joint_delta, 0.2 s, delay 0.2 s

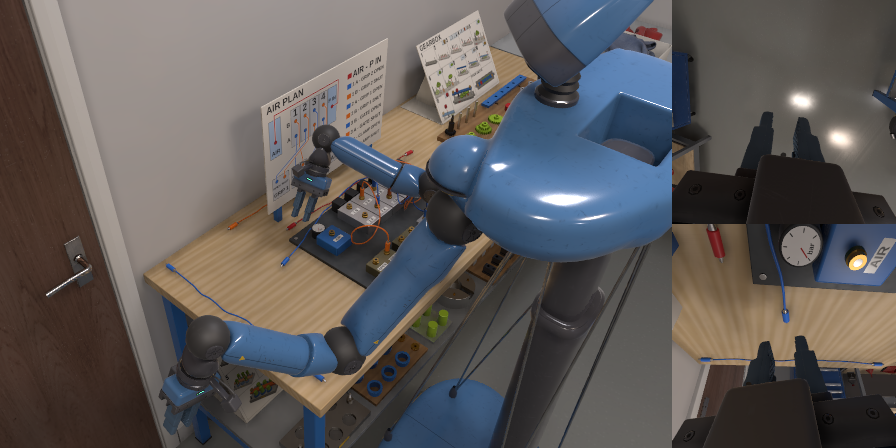R joints -19 38 71 30 -99 102, 607 81 124, -3 51 -86, -97 -23 -10, 24. L joints 66 33 98 0 -110 -69, 316 740 201, 16 34 -93, -3 -94 -35, 24. Torso joints 695. Base. Camera -318 1061 1279, 47 -58 -66, -77 -64 2

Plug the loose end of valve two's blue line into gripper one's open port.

R505524417540533540500 B500500500
